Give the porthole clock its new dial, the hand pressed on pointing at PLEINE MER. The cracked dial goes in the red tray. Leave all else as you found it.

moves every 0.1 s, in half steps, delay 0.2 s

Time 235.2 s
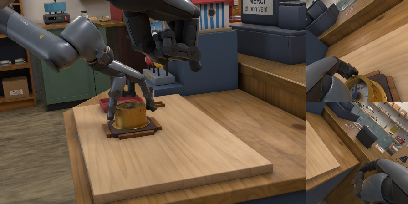C515 R503527381507600505581491558000t535577595i530610620m506540565r487538560e443514291 L483571498500600500418500443096t517511622i529396624m506395625r487460567e381500524

hold
L498498499t500489502i499505501m500505500
L497496498502500501500t500484502i499511501m500511500
L497494498t500485501i499513500m500511500
L497496498t500496500i499510500m500511500
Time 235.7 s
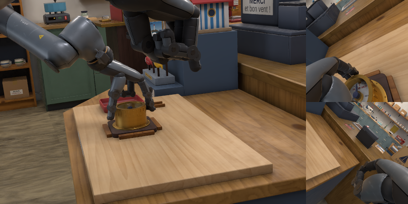C515 R503527381507600505581491558000t535577595i530610620m506540565r487538560e443514291 L482570498500600500418500443092t517506623i529399625m506397625r487460567e381500524

Lt500501500i500496500m500499500
Lt500495501i500498501m500499500r500499499
L500500500500522500500t500488501i500502501m500502500r500500497
L500502500499564502500t501482500i499509501m500509500
L499502502497588501500i499508500r500500497
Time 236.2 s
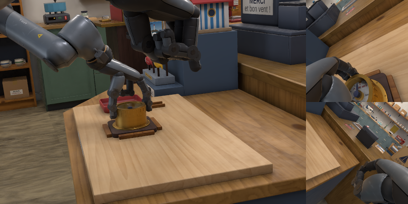C515 R503527381507600505581491558000t535577595i530610620m506540565r487538560e443514291 L482570498500600500416500445077t517498624i528404625m506405625r487460566e381500524

L500502504498586499500r500500497
L500504504500580500500t495486499r500500497
L502504501500578500500r500500497
L502502501498576499500t493486499m500507499r500500497
L501502498497574501500
